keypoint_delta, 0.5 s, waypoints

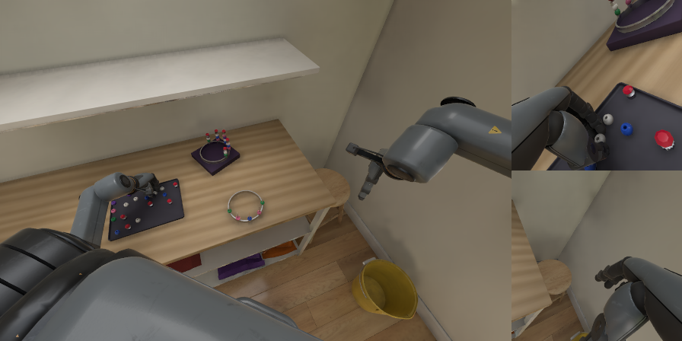R 306 426 309, 0 100 0, 61 0 79, 96, tips 17 -13 122, 29 106 123, 6 107 125, -18 107 121. L -424 699 446, -1 100 -1, 5 -1 -100, 11, tips 17 -32 124, 25 -60 125, 6 -59 125, -13 -40 66. Camera 1500, 0 78 63, 100 0 0

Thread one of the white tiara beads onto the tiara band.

R500500500 L500501500499501510500501488t501493499i500504498m500503498r500500497
